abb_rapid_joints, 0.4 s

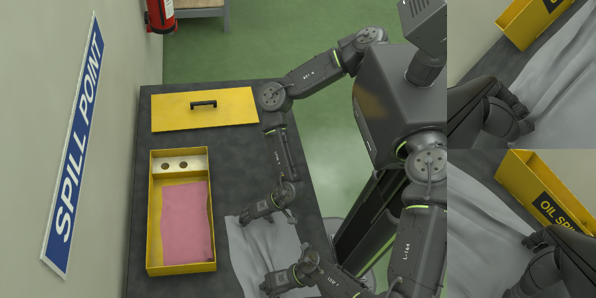R joints 57 3 -116 88 18 -76 113, 392 72 13, -2 -1 -100, 100 1 -2, 81, tips 12 -10 103, 17 88 105, 4 91 105, -11 90 102, -23 88 86. L joints 56 64 -119 112 -11 -48 110, 371 282 13, 1 0 -100, -100 -1 -1, 7, tips 13 -27 104, 17 -39 104, 3 -54 104, -11 -41 103, -24 -43 91. Torso joints 894. Base. Camera 552 603 1152, -5 -60 -80, -100 7 1
T_ROB_R: MoveAbsJ [57.5,2.9,-116.4,88.2,18.2,-76.3,112.7], vmax, fine, tool0;
T_ROB_R: g_MoveTo 80.6;
T_ROB_R: Set_thumb [12.2,-10.0,103.3];
T_ROB_R: Set_index [17.4,88.1,104.5];
T_ROB_R: Set_middle [3.6,90.8,105.3];
T_ROB_R: Set_ring [-10.9,90.2,102.2];
T_ROB_R: Set_little [-23.3,87.6,85.9];
T_ROB_L: MoveAbsJ [56.1,63.9,-119.0,112.0,-10.6,-47.9,110.0], vmax, fine, tool0;
T_ROB_L: g_MoveTo 6.9;
T_ROB_L: Set_thumb [12.9,-27.2,104.4];
T_ROB_L: Set_index [17.0,-39.0,104.4];
T_ROB_L: Set_middle [3.4,-54.3,104.2];
T_ROB_L: Set_ring [-10.6,-41.0,102.6];
T_ROB_L: Set_little [-23.5,-42.6,91.5];
Set_torso [894.4];
Set_base [0.0,0.0,0.0];

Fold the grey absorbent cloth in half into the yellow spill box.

T_ROB_R: MoveAbsJ [57.7,2.9,-115.6,87.5,20.2,-75.2,111.3], vmax, fine, tool0;
T_ROB_R: Set_thumb [12.2,-10.2,103.8];
T_ROB_R: Set_index [17.5,90.1,104.2];
T_ROB_R: Set_middle [4.1,85.3,106.3];
T_ROB_R: Set_little [-23.2,87.8,86.0];
T_ROB_L: MoveAbsJ [56.0,63.8,-119.0,111.9,-10.7,-47.8,110.1], vmax, fine, tool0;
T_ROB_L: g_MoveTo 0.0;
T_ROB_L: Set_thumb [13.9,-40.7,100.3];
T_ROB_L: Set_index [16.1,-31.4,101.2];
T_ROB_L: Set_middle [3.3,-54.3,104.3];
T_ROB_L: Set_ring [-10.6,-41.8,102.5];
T_ROB_L: Set_little [-23.4,-42.6,91.5];
Set_base [0.1,0.0,0.0];
